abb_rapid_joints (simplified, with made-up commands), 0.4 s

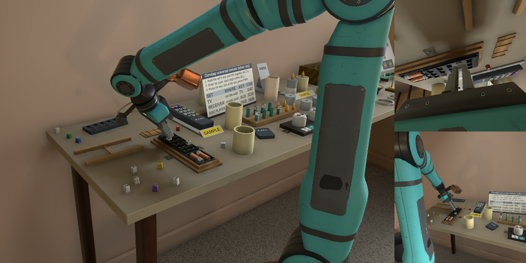R joints -42 -3 123 -32 73 128, 492 233 52, 22 -48 -85, 95 32 7, 10. Camera -440 479 470, 86 -31 -39, -33 -94 3
MoveAbsJ [-41.8,-3.2,123.1,-32.2,73.3,127.5], v10, fine, tool0;
g_MoveTo 10.0;

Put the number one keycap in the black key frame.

MoveAbsJ [-41.5,-3.0,123.3,-32.4,72.8,127.5], v10, fine, tool0;
g_MoveTo 8.2;
